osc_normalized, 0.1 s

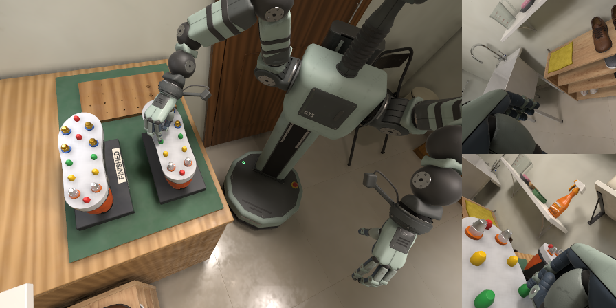R 450 -405 193, 34 6 -94, 94 -12 33, 0, tips 18 37 68, 14 43 105, 5 37 63, -9 34 56. L 542 140 250, 0 0 -100, -100 0 0, 81, tips 13 10 103, 18 -89 104, 3 -89 105, -11 -90 102. Base. Camera 750 -158 737, -53 -8 -84, -38 91 15

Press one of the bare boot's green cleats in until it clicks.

[0.000, -0.001, 0.042, 0.000, 0.000, 0.000, 1.00, 0.000, 0.000, 0.000, 0.000, 0.000, 0.000, 0.000, 0.000, 0.000, 0.000, 0.000, 0.000, 0.000, 0.000, 0.000, 0.000, 0.000, 0.000, -1.00, 0.000, 0.000, 0.000, 0.000, 0.000, 0.000, 0.000, 0.000, 0.000, 0.000, 0.000, 0.000, 0.000, 0.000, 0.000]
